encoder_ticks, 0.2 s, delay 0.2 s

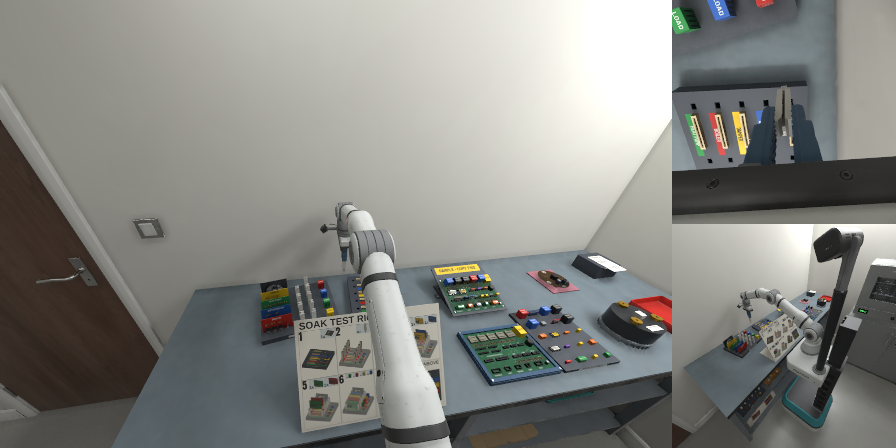R joints 2 59 48 0 73 -88, 786 -18 180, 0 1 -100, 100 -6 0, 13. Torso joints 583. Base. Camera 13 136 791, 86 -13 -49, -15 -99 0
2065,2718,2600,2052,2874,1045,13,583,0,0,2048

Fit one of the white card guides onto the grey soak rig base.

2108,2761,2600,2052,2825,1025,0,583,0,0,2048
